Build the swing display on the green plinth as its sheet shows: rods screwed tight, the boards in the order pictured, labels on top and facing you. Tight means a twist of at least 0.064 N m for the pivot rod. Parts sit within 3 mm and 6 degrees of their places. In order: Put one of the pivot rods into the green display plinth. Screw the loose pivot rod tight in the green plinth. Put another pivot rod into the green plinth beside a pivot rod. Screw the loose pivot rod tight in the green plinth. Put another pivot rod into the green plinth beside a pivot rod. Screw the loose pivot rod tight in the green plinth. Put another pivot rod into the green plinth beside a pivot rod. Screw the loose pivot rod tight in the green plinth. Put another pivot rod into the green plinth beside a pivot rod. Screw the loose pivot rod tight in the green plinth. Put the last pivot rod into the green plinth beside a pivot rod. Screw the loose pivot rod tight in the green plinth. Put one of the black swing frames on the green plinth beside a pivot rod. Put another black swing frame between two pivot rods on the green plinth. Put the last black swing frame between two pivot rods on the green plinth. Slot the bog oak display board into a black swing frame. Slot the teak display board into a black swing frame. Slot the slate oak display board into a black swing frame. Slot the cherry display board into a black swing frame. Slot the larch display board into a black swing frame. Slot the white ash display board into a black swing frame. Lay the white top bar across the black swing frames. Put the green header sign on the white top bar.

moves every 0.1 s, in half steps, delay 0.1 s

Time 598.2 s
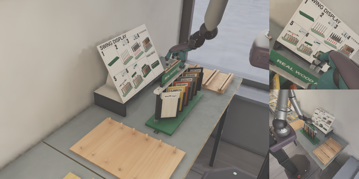C532 R550634517493600502417493556038t515520625i524574626m506574625r490540566l479540559e589498481

R507404469501500498500
R512406445499500496500
R517426415498498493500
R518444397498498493500
R520460391498498493500
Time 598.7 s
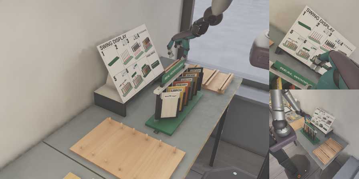C532 R551616507495600501417495556040t515519624i523574626m506574625r490540566l479540559e609486469

R519466393498498493500
R517472409498498493500
R514478431
R508486459
hold
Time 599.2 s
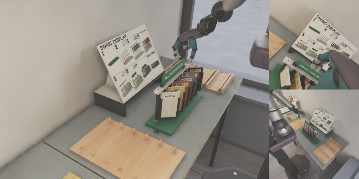C532 R554610488499600500416499555040t515519624i523574626m506574625r490540566l479540559e624487448

hold
hold
hold
R502498501
hold
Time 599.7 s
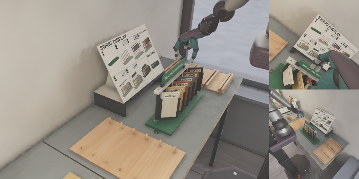C532 R555610487500600500416500555040t515519624i523574626m506574625r490540566l479540559e624488446

hold
hold
hold
hold
hold
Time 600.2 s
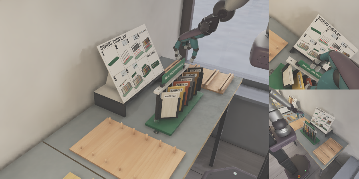C532 R555610487500600500416500555040t515519624i523574626m506574625r490540566l479540559e625488446

hold
hold
hold
hold
hold
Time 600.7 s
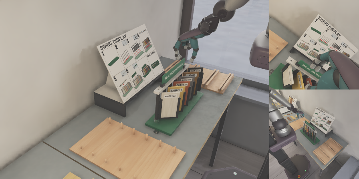C532 R555610487500600500416500555040t515519624i523574626m506574625r490540566l479540559e625488446

done
